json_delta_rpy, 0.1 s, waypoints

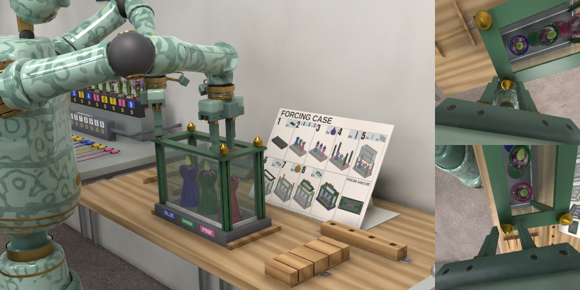R 536 -147 259, 0 0 -100, 79 61 0, 39. L 376 94 259, 0 0 -100, 4 -100 0, 39. Base. Camera 417 -1482 600, 8 97 -24, 99 -9 -5

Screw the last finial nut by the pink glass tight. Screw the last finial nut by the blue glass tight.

{"right": {"position": {"x": -0.1, "y": -0.1, "z": -6.3}, "rotation": {"roll": 0.0, "pitch": -0.2, "yaw": -0.2}}, "left": {"position": {"x": -0.8, "y": 0.2, "z": -7.1}, "rotation": {"roll": -0.3, "pitch": 0.0, "yaw": -0.2}}, "base": {"forward": -0.6, "left": 0.5, "turn_left": 0.0}}
